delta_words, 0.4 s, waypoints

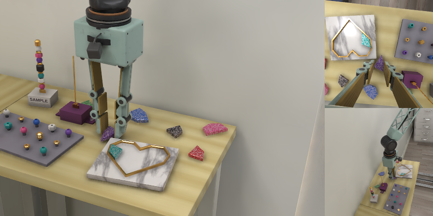R -98 526 902, 0 100 0, -91 0 42, 32. Camera 560, 1 47 88, 100 -3 0

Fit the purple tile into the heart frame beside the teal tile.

R right 5 up 24 near 13 cw 10 close 8
